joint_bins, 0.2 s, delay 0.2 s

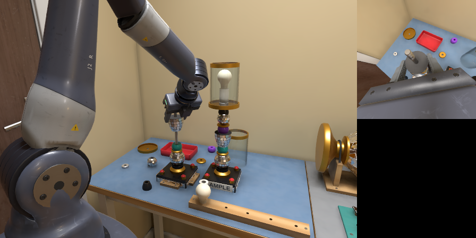R joints 16 25 101 58 49 76, 530 13 237, 46 53 -71, 76 -65 1, 55. Torso joints 461. Base. Camera -122 -348 458, 84 45 -29, 46 -89 -4

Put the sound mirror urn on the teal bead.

128 135 130 136 124 117 116 128 128 128 128
